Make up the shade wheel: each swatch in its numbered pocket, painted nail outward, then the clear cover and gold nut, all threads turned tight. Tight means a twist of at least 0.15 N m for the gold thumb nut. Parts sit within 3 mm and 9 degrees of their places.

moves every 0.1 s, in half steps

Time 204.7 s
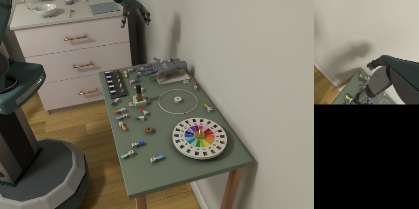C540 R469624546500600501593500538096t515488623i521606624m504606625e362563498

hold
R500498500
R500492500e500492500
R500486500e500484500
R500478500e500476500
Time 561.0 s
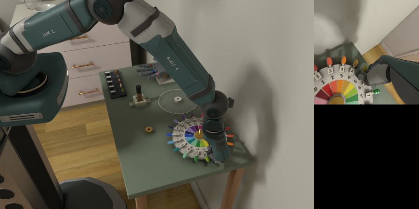C540 R538671391479584550545554429000t546550614i520547621m505533582e472549396

hold
R502500501499500497500t497504499
Rt498500501i500502501
Rt498497501
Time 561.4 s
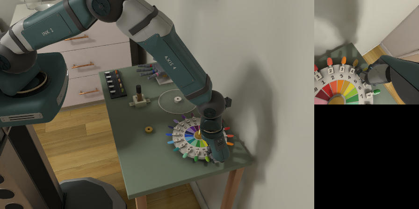C540 R538671391481584550547553429000t546555613i521545621m505533582e471548396

hold
hold
R500502500t497498501i500501500
Ri500502500
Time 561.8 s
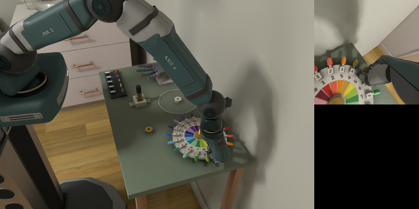C540 R538671391481584550547553429000t544552613i520546621m505533582e471548396

Rt502493503
Rt501493504
Rt501493503i501503501
Rt501493503i501502501
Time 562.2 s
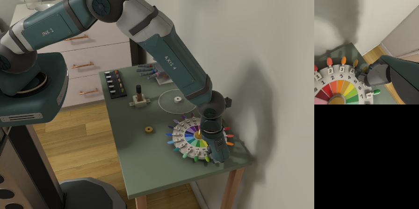C540 R538671391481584550547553429000t545547616i520547620m505533582e472548396

Ri500501501
Ri500500501
Rt501499501i500499500
Rt503502499i500500501
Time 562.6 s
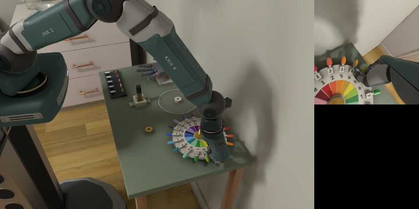C540 R538671391481584550547553429000t547542618i521546621m505533582e471548396

Rt505502498i500502501
Rt505503498i500503501
Rt505502498i500502500
Rt505502498
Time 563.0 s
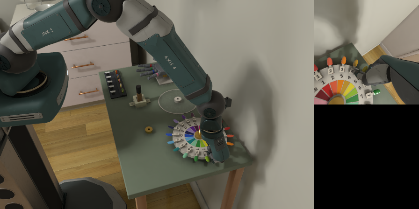C540 R538670391481585550547552429000t552544616i520547621m505533582e471548396

Rt505501497i500502500
R502502501500500500500t503501498i500502501
Rt501501499i500501501
Ri500499500
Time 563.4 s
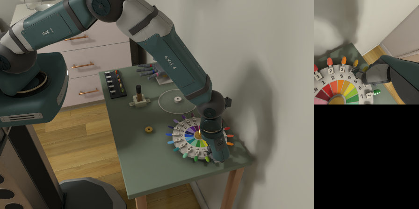C540 R538671391482585550547552429000t556545614i520547621m505533582e471548396

hold
Rt499501500i500500501
Rt498501501
Ri501502501
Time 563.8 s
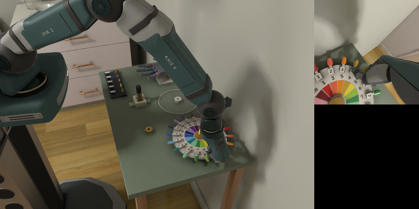C540 R538670391482585550547552429000t555545615i520546621m505533582e471548396

hold
hold
Ri500502500
Rt500501500
